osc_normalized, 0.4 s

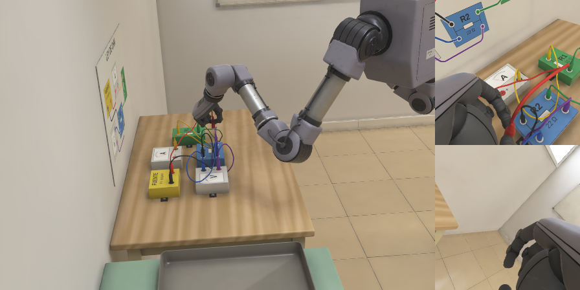R 471 -339 210, 21 -8 -97, 96 -16 22, 10, tips 16 28 109, 22 64 110, 5 43 74, -11 40 66, -27 37 60. L 507 347 189, -2 -41 -91, -86 -46 23, 0, tips 14 -35 108, 22 -55 110, 5 -45 63, -12 -43 56, -28 -40 51. Base. Camera -779 1504 918, 67 -61 -42, -69 -72 -6

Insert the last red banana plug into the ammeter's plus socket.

[0.000, 0.000, 0.000, 0.000, 0.000, 0.000, 0.78, 0.000, 0.000, 0.000, 0.000, 0.000, 0.000, 0.000, 0.000, 0.000, 0.000, 0.000, 0.000, 0.000, 0.000, 0.000, 0.000, 0.000, 0.000, 0.000, 0.000, 0.000, 1.00, 0.000, 0.000, 0.000, 0.000, 0.000, 0.000, 0.000, 0.000, 0.000, 0.000, 0.000, 0.000, 0.000, 0.000, 0.000, 0.243, 0.273, 0.000]
